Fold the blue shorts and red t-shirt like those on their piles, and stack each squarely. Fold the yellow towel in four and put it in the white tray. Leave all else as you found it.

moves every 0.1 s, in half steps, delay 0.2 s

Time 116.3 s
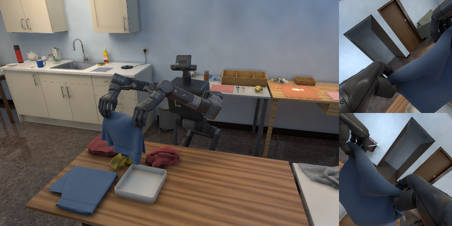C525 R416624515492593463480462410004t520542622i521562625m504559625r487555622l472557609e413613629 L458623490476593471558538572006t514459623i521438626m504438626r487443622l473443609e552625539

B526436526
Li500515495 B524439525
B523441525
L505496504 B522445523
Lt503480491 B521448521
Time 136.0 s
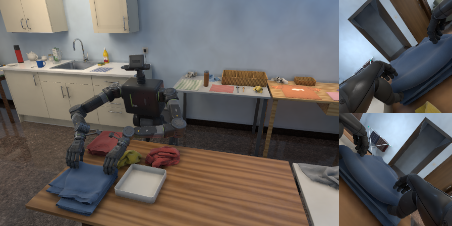C525 R371692504500592461501461408051t515514625i521580625m504580625r488581622l472582610e334662616 L418692491485592464537539584051t515486625i521420626m504420625r487419622l472417609e511663555

Rr500504500 Lr500496500l500496500
hold
hold
hold
R502492507503500499500t500499500e497488497 L502492507502500501500i500499500r500499500
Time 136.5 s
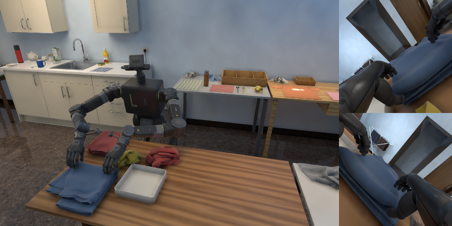C525 R371692505499593462501462407062t515509625i521585625m504585625r487586622l472588609e334661616 L418691492485593465538538585062t515492625i521415626m504415625r487414622l472412609e510662554

R503486511504500499500t500498500i500501500m500501500r500501500l500501500 L503486511504500499500t500501500i500498500m500499500l500499500
R503478516506500500500 L505480516505500497500
R507474519506500500500t500498500i500502500m500502500r500502500l500501500 L507474519505500497500t500502500i500498500m500498500r500498500l500498500
R506470521508500501500 L508468521508500496500
R504464520508500501500r500502500l501501500 L509464519509500497500
R500454519513502500500t500499500 L512454514512502495500
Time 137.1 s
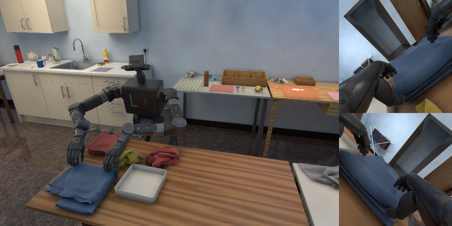C525 R372688508500594466501466406065t515507625i521587625m504587625r487587622l472589609e333657616 L420688495487594469538534586065t515493625i521413626m504413625r487413622l472410609e511660554

R495446517517504499500t500499500i500501500m500501500l500502499 L515448511514504494500t500501500i500499500m500499500r500499500l500498499e501456492
R493436517519506500500r500501500 L517438507515506492500
R491432516519506500500t500498500i499502500m500502500r500501500 L518434508518506491500t500502500i500498500m500498500r500499500
R491434516519506500500 L518434508518506491500i500499500
R489436513517504499500i500501500r500501500 L517434507515506492500r500499500l499496499
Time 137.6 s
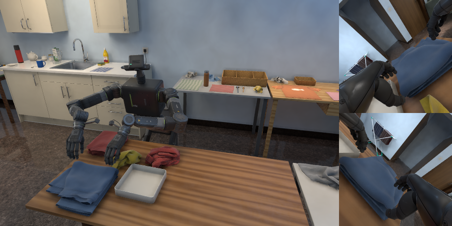C525 R371676513499598479498479402067t515506625i522588625m504588625r487589622l473588610e333648614 L423676498491598480542522588067t515494625i521412626m504412625r487411622l473412610e512650552

R492446512515504500500 L513446506513504493500
R495458509510504501500 L509458505510502495500
R498476506 L505478504
R499490504502500501500 L503490503
hold
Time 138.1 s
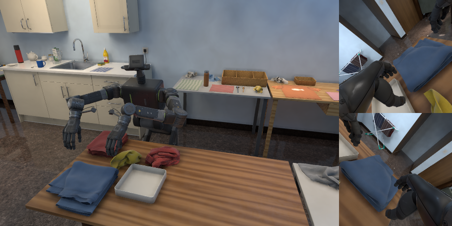C525 R369663516499600491494491401070t515504625i521589625m504589625r487590622l473588610e335640611 L426663500496600492546509588070t515495625i521411626m504411625r487410622l472409609e510643551

hold
hold
B499502500
B496508500
B491518501
B485528502
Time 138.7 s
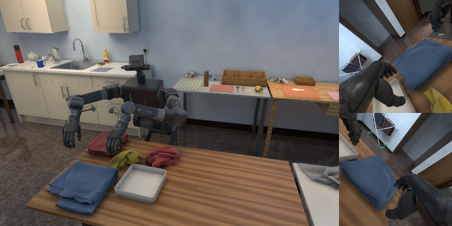C525 R369663516499600491494491401070t515504625i521589625m504589625r487590622l473588610e336640611 L427663500497600492546509588070t515495625i521411626m504411625r487410622l472409609e511643551

B481537502
B477545502
B474551502
B471555503
B469559503
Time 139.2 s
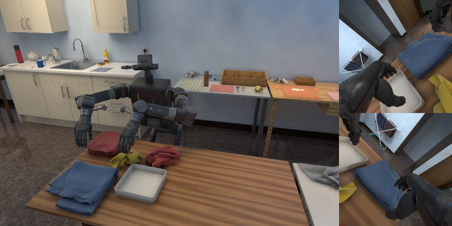C525 R390663519499600491495491401070t515504625i521589625m504589625r487590622l473588610e359640614 L448663503496600492545509589070t515495625i521411626m504411625r487410622l472409609e535643555

B468561503
B468562503
B469561503
B470558503
B472554503
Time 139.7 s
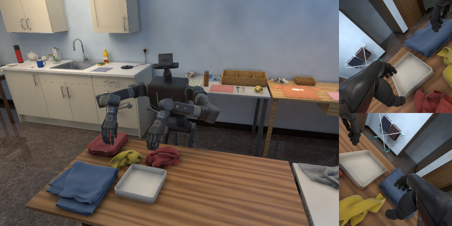C525 R427663524499600491496491400070t515504625i521589625m504589625r487590622l473588610e395640619 L485663509496600492545509589070t515495625i521411626m504411625r487410622l472409609e571643562

B475547503
B479541502
B483533501
B488524501
B493514501
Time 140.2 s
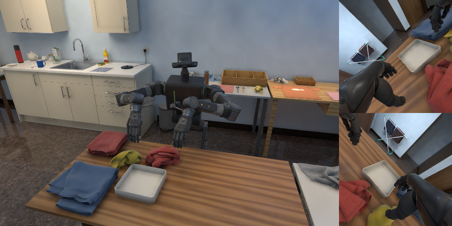C525 R457663528499600491497491400070t515504625i521589625m504589625r487590622l473588610e422640622 L515663513496600492544509589070t515495625i521411626m504411625r487410622l472409609e598643567

hold
hold
hold
hold
hold
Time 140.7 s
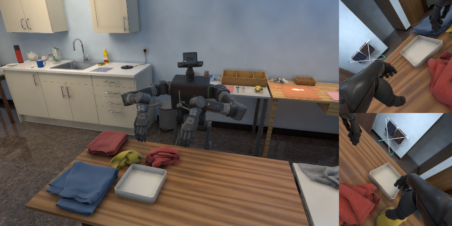C525 R462663528499600491497491400070t515504625i521589625m504589625r487590622l473588610e426640623 L520663514497600492544509590070t515495625i521411626m504411625r487410622l472409609e602643568

hold
hold
hold
hold
hold
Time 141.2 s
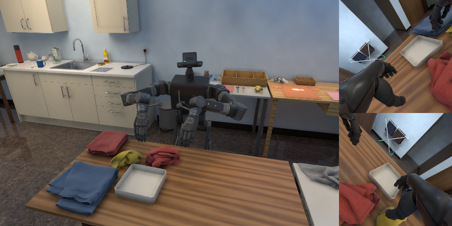C525 R462663529499600491497491400070t515504625i521589625m504589625r487590622l473588610e426640623 L521663514497600492544509590070t515495625i521411626m504411625r487410622l472409609e603643568

R503502499502502501500i500499500m500499500r500499500l500502499 L520492504m500501500
R504510495504506499500t500503500r500495500l500499500 L541486504497502501500t500497500i500501500r500502500l501501500
R507518490506510500500t501511500i500494500m500497500l499499500 L568480505495506503500t501490500i500504500m500503500
R511524487507514498500t500504500i500496500m500495500l499500499 L583478503495508503500t501500500i500499500m501500500r500503500l500502501
R511526487507516498500t500504500i500495500m500495500r500495500l499502499 L593474504494506505500t500494500i500503500m500503500
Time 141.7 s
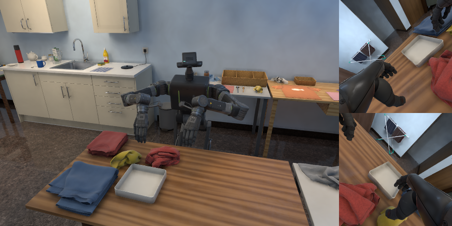C525 R463665527499600494494494400065t515508625i521587625m504588625r487586622l474584611e428640621 L527661514496599490545511589065t515493625i521412626m504412625r487412622l473410609e609643569

R509526486509516499500t500503500i500495500m500493500r500495500l499500498 L592474506496506505500t500502500i500501500m500502500l500503500
R507528485509514499500r500495500l499496498 L592474506497508503500t500496500i500501500m500501500r500501500l500502500
R509528486509514499500t500506500i500495500m500495500r500495500 L592474506495508503500t500490499i500504500m500503500r500502500l500501500e576494539
R507530490507512498500t500504500i500495500m500495500r500495500l500499499 L590474508495508503500t500500499i500499500m500501500
R507528492506510500500t500504500i500495500m500495500r500495500l500495500 L587472511494506505500t500503500i500501500m500501500
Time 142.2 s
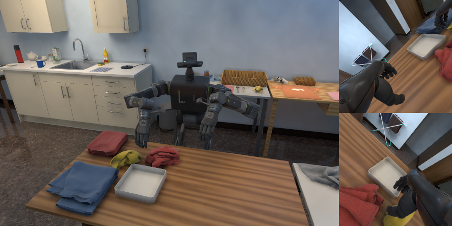C525 R465672523501600502481502402050t515514625i521580625m504580625r487579622l473579609e434642616 L550655515492599486550516585058t515487625i521414626m504414625r487414622l472413609e630644577

R504532495504508499500t500504500i500495500m500495500r500495500 L582474513494508505500l500501500
R501532496504506499500t500504500i500495500m500495500r500495500l500495500 L580472513492508504500
R501532498504506499500t500505500i500495500m500495500r500496500l500497500 L577474514492508504500t500501500
R503532499504506499500t500505500i500496500m500496500r500497500l500497500 L575474513494508505500
R503526499503504499500t500505499m500499500l500498500 L563478512495506503500
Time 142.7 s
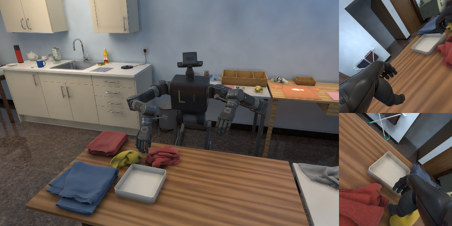C525 R466681522502600507474507404036t515520625i521572626m504572625r487572622l472574609e438644613 L571649517487597481555523580060t515490625i521415626m504415625r487415622l472414609e646643589

R503518499t501513497i500493498m500497499 L546484508497504501500
Rt500501500i500499500m500499500 L523490505
Ri500501500
R497498503
hold
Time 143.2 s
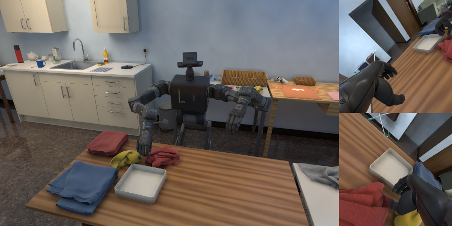C525 R467685521502600508472508404026t516527624i521568625m504569625r487570622l472572609e439647612 L582646518485597479557526578060t515490624i521415626m504415625r487415622l472413609e652643595

hold
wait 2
R497498501 L495498503
hold
hold
L499496504
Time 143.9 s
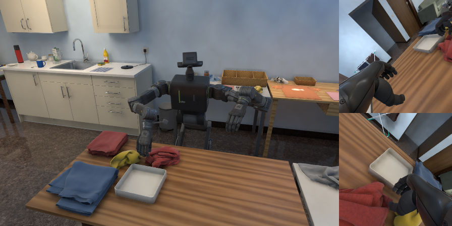C525 R467685521502600508472508404029t515525624i521569625m504569625r487570622l472572609e439647613 L581646518485597479557526578060t515490624i521415626m504415625r487415622l472413609e651643595

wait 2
R499504504
R497514501r500499500
R497524501
R498530499t500501500l500499500
R498534499t499500500i500499500
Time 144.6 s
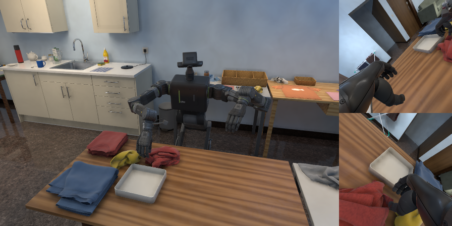C525 R467688521502600508472508404029t515525624i521569625m504569625r487569622l472572609e439648613 L581646518485597479557526578060t515490624i521415626m504415625r487415622l472413609e652643595

R497536501e504512495
R497528501
R497518501500502500500
R499508502
Rt501500500
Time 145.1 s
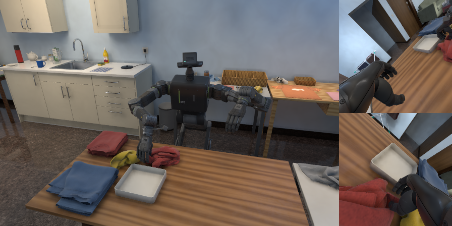C525 R466696520502600508472508404029t514525624i521568625m504569625r487569622l472571609e439651613 L581646518485597479557525578060t515490624i521415626m504415625r487415622l472413609e651643595

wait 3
Rt500501500r500496500l500496500
Rt500507499i500497500m500498500r500495500l500495500
Rt500502500i500499500r500498500l500498500
Rt500505499i500498500r500497500l500497500
Rt501511497i500494499m500497499r500497500l500497500
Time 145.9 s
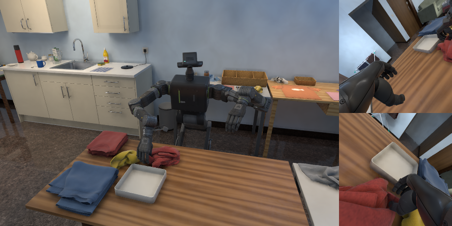C525 R466696520502600508471508405024t515528624i521567625m504568625r487565622l472567609e440651613 L581646518485597479557525578060t515490624i521415626m504415625r487415622l472413609e651643595

Rt500501500i500499500m500499500r500498500l500499500
Rt500505499i500497499m500498499r500498500l500498500
Rt499494502i500502501m500501501r500501500l500501500
Rt500503500i500497500m500499500r500498500l500498500
Rt499496501i500500501m500499501r500502500l500502500
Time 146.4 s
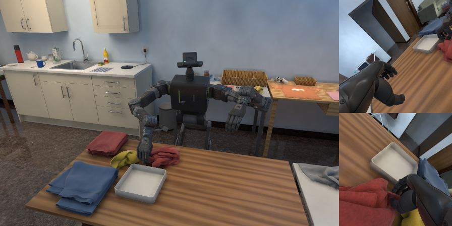C525 R466696520502600508471508405017t515533624i521564625m504566625r487563622l472565609e440651613 L581646518485597479557525578060t515490624i521415626m504415625r487415622l472413609e651643595

Rt500499500m501500500r500498500l500498500
Rt500504499i500498499m500498500r500497500l500497500
Rt500500501i500498500m500498500r500499500l500499500
Rt500502500i500498500m500499500r500497500l501497500
Rt501508498i500494499m500497499r500497500
Rt500501500i500499500m500499500r500499500l500499500
